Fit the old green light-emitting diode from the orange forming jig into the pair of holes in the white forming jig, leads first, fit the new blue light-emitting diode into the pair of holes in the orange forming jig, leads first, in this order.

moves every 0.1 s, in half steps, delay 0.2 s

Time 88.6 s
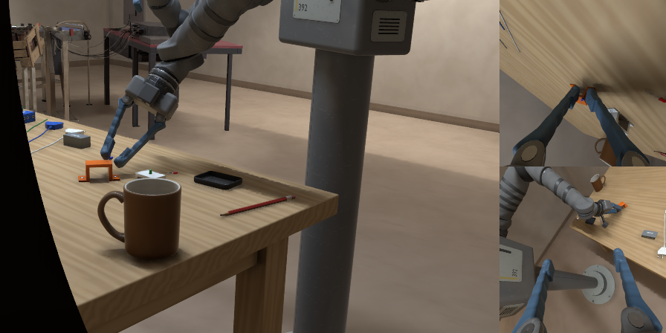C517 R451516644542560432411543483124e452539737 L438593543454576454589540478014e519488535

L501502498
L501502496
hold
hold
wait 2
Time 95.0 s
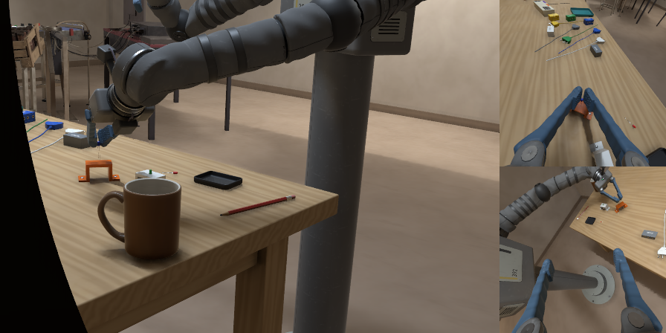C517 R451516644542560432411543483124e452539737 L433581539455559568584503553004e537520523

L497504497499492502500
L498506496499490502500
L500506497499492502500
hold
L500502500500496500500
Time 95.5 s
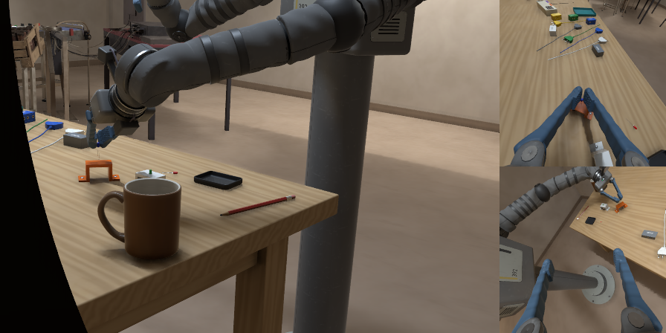C517 R451516644542560432411543483124e452539737 L432582538453559566583503556004e539520522

L499500502500498500500
hold
L500500500
hold
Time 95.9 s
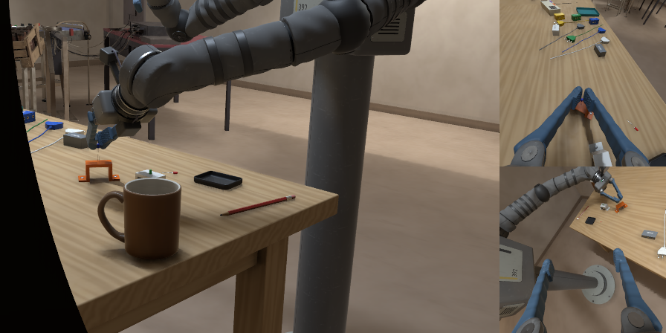C517 R451516644542560432411543483124e452539737 L432582538451559564581504558004e540520521

hold
L500502500
L500502500503500500500
hold
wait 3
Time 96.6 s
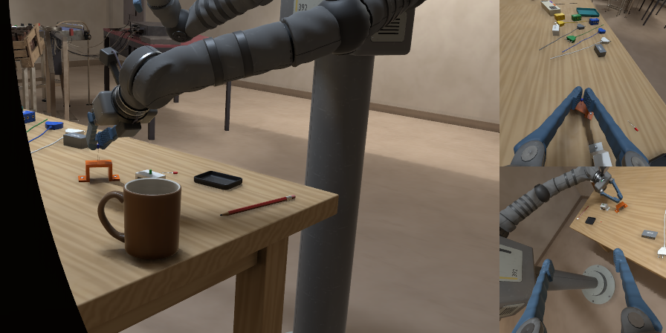C517 R451516644542560432411543483124e452539737 L432582538451558565581503558004e540521521

hold
L500502500501500498500
hold
L500504500
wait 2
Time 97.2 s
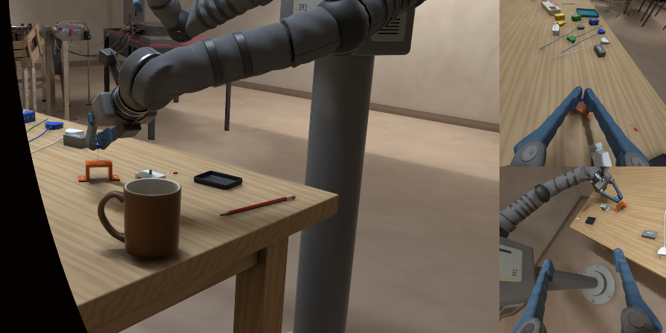C517 R451516644542560432411543483124e452539737 L432582538451558565581502558004e540521521

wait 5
L500502500
hold
hold
L500502500
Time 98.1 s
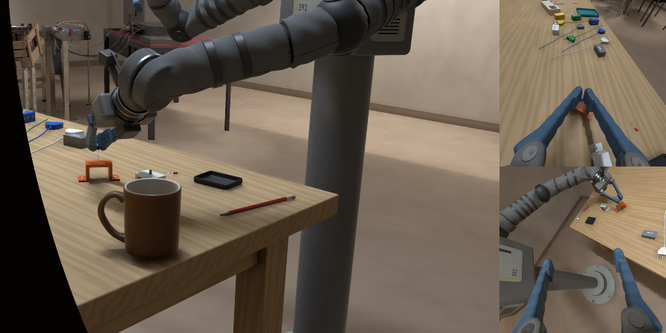C517 R451516644542560432411543483124e452539737 L432583538452558566581502558004e539521522

hold
L500502500
hold
L500502500
hold
L500502500
L500502500
L500504500
L500506500499500504500
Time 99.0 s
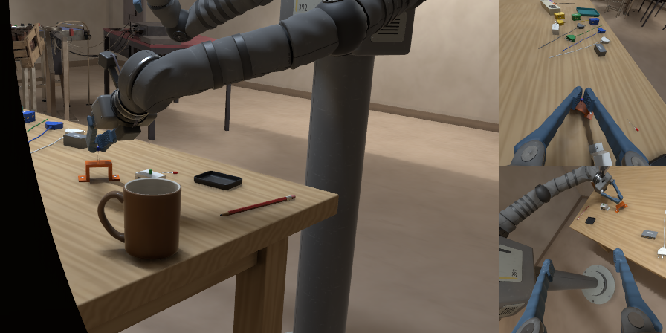C517 R451516644542560432411543483124e452539737 L432583538452558566581502558004e539521522

L502508501
L502510501
L500512500499500502500
L500512500
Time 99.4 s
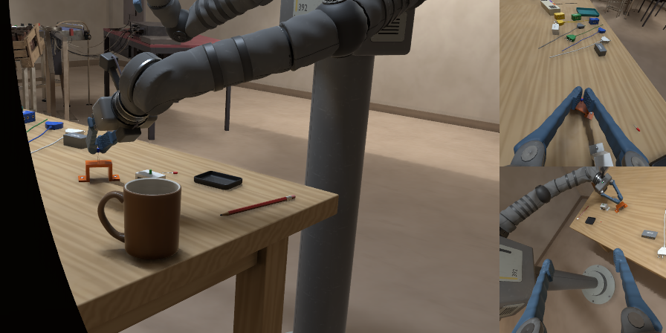C517 R451516644542560432411543483124e452539737 L432584538451558565581503558004e540522522

L500512500
L500512500
L500510500
L500510500
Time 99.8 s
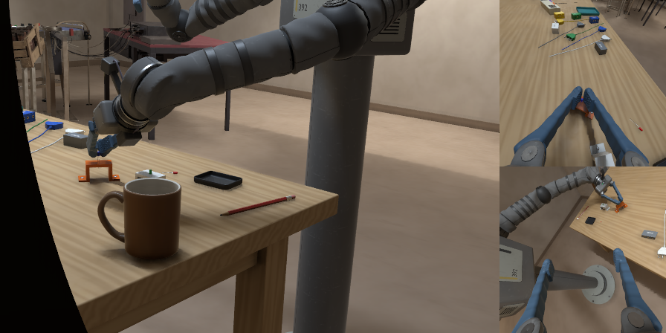C517 R451516644542560432411543483124e452539737 L432586538451558565581504558004e540523522

L500500500
hold
hold
hold
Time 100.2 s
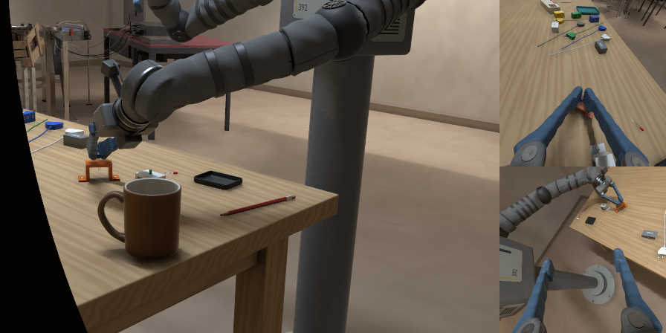C517 R451516644542560432411543483124e452539737 L433587538451557565581504558004e539524523

hold
hold
hold
hold
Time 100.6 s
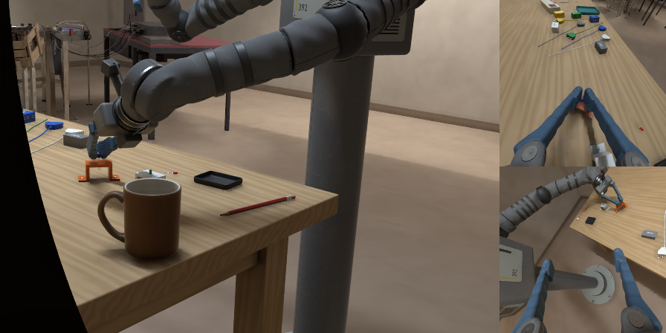C517 R451516644542560432411543483124e452539737 L432587538451558565581504558004e540523522

L500500500501500498500
L500502500
hold
L500504500
L500504500
L500504500
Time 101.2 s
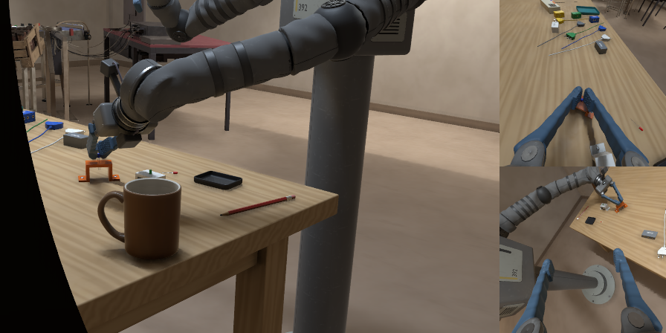C517 R451516644542560432411543483124e452539737 L432587538451558565581503558004e539523523

L500504500
L500504500
L500506500
hold
L500506500
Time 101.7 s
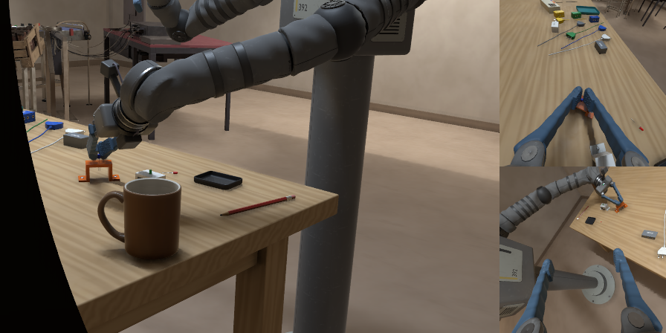C517 R451516644542560432411543483124e452539737 L433587538451557565581503558004e539524523

L500500500
hold
hold
hold
hold
hold
L500500500500500500508
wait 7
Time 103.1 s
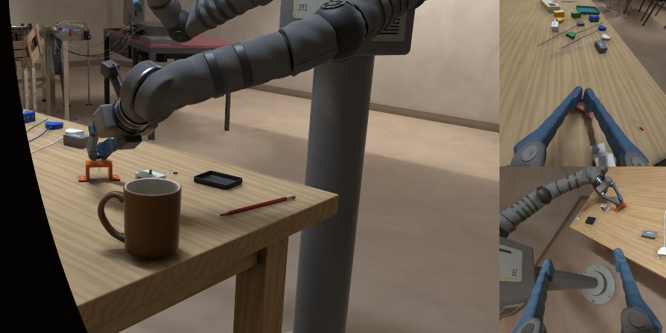C517 R451516644542560432411543483124e452539737 L433587538451558565581503558004e539524523

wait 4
L500490500
L500482500
L506478502
L510480506
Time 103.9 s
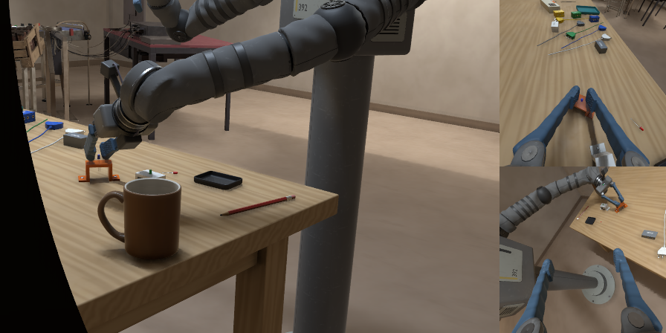C517 R451516644542560432411543483124e452539737 L433587538451558565581503558014e539524523

L516488508
L518492513
hold
hold
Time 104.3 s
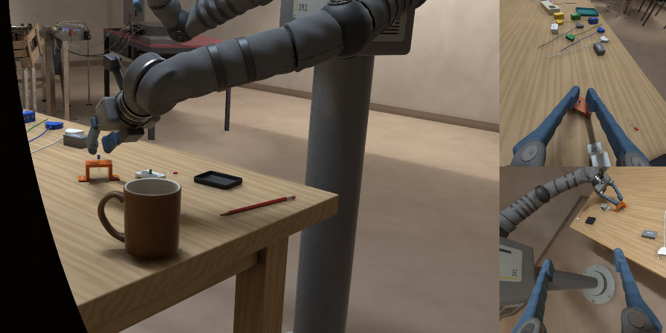C517 R451516644542560432411543483124e452539737 L434584539451558565581503558014e543522520

L503500503
hold
hold
hold
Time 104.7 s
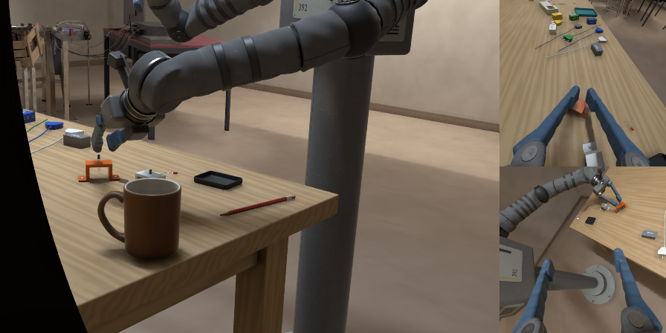C517 R451516644542560432411543483124e452539737 L435584540451558565581503558014e544522519

hold
L500502500
L500504500
hold
L500504500
L500504500
hold
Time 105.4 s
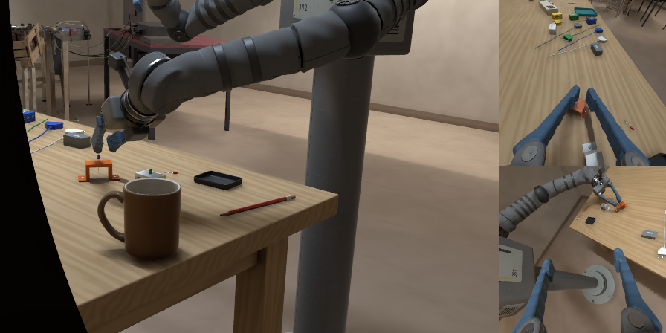C517 R451516644542560432411543483124e452539737 L436584540451558565581503558014e544522519

L500504500
hold
L500504500
hold
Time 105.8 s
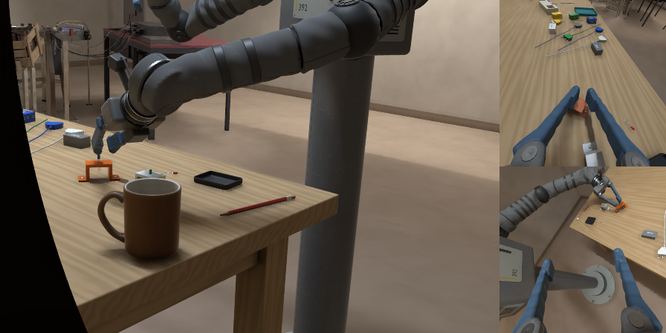C517 R451516644542560432411543483124e452539737 L436584540451558565581503558014e544522519

L500504500
hold
L500504500
hold
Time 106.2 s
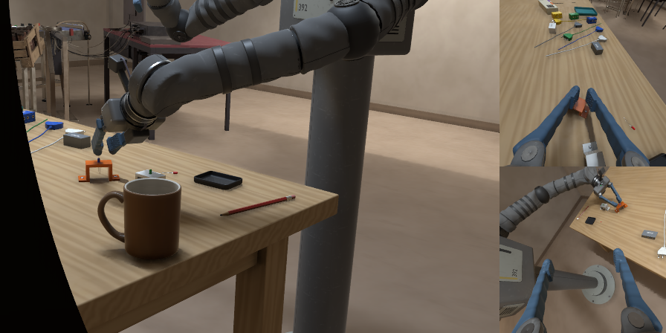C517 R451516644542560432411543483124e452539737 L436585540451558565581503558014e544523519

L500502500
L500502500
L500504500
hold
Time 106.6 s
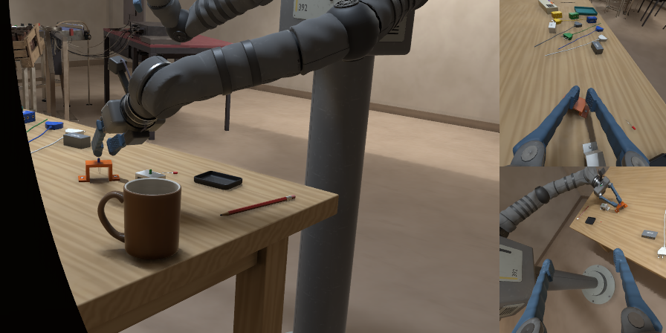C517 R451516644542560432411543483124e452539737 L436586540451558565581503558014e544523520

L499504502
hold
hold
hold
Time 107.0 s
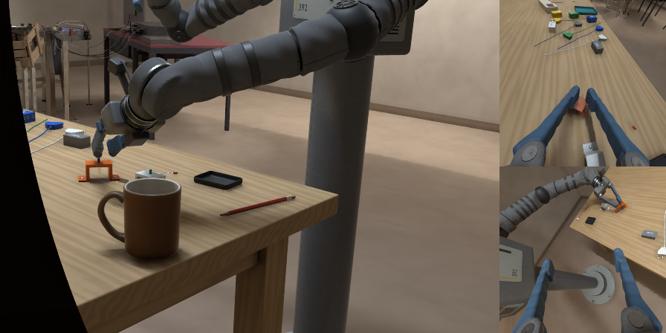C517 R451516644542560432411543483124e452539737 L435586540451558565581503558014e544523520

hold
hold
L498502499
hold
L500504500
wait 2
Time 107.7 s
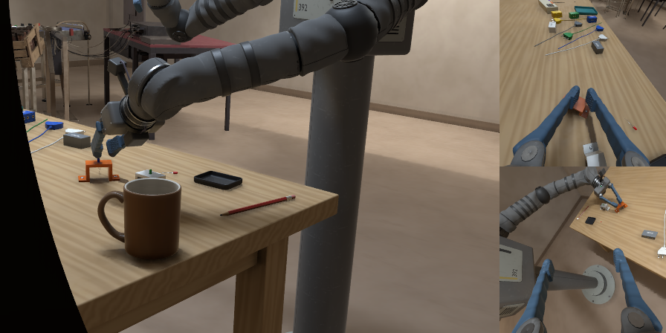C517 R451516644542560432411543483124e452539737 L435586540451557565581503558014e544523520

L500504500
hold
hold
hold
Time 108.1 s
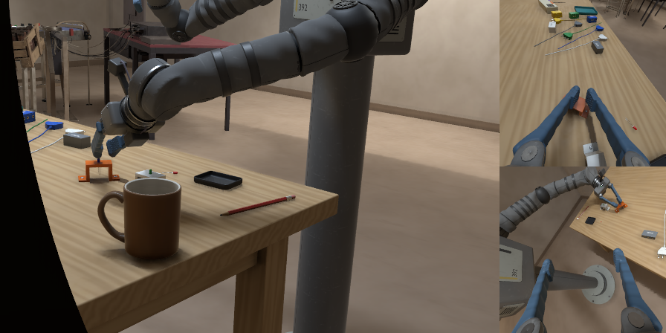C517 R451516644542560432411543483124e452539737 L435586540451557565581503558014e544523520

L500486500
L506466500
L527444496
L555432494500500500540
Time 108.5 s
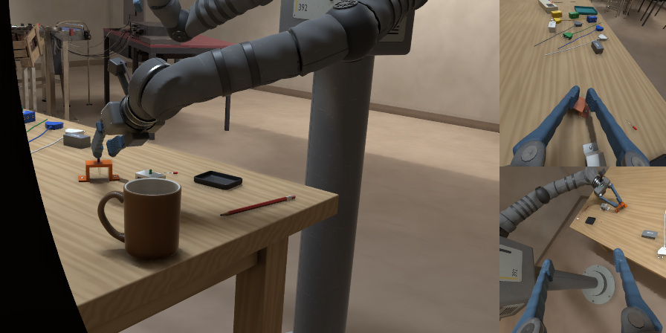C517 R451516644542560432411543483124e452539737 L435586540451558565581503558014e544523520

L587432489500500500540
L610434490500500500540
L624436489501500498540
L628438490501502498537
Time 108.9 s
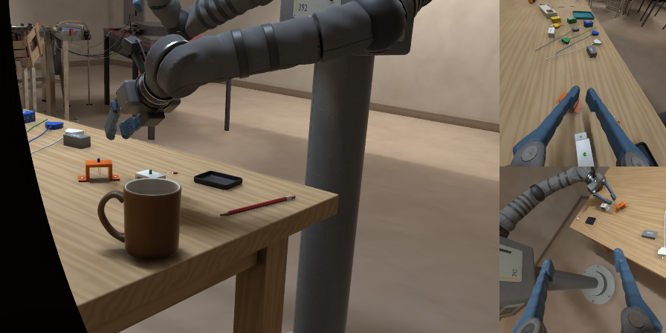C517 R451516644542560432411543483124e452539737 L444576539450558565581504559015e553518514

L621442489
L609450492
L586460494503502500500
L564472496
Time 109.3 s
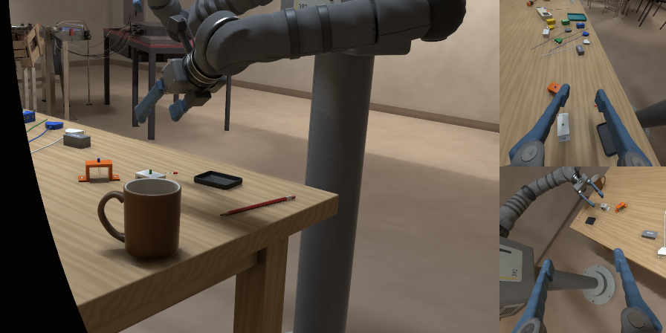C517 R451516644542560432411543483124e452539737 L463566537450558564581504559060e574512506

L538484498
hold
hold
hold
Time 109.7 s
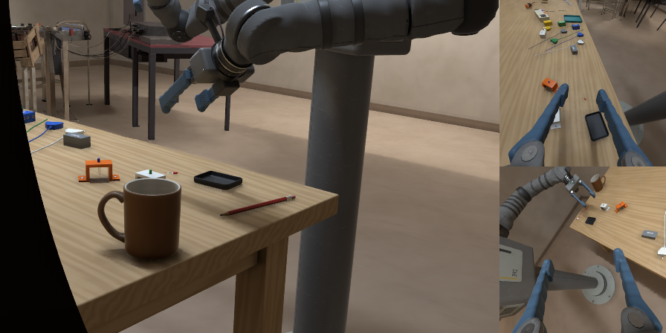C517 R451516644542560432411543483124e452539737 L473561537451558565581503558060e587509505

hold
L500500500
hold
hold
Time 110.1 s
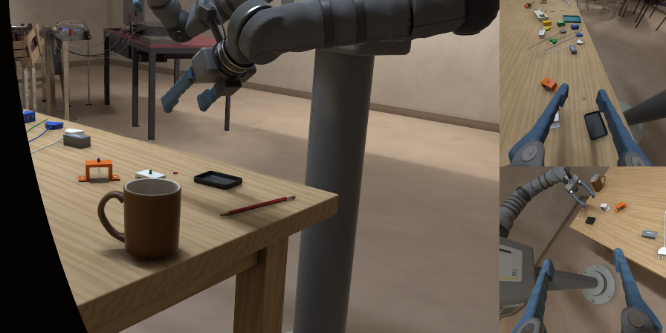C517 R451516644542560432411543483124e452539737 L474561537451557566581503558060e587509505

hold
hold
hold
hold
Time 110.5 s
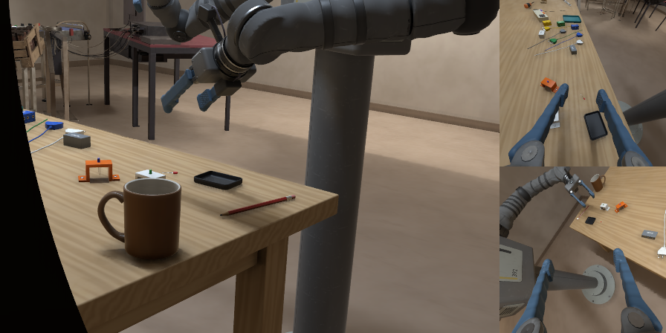C517 R451516644542560432411543483124e452539737 L474561537451557566581503558060e587509505

done
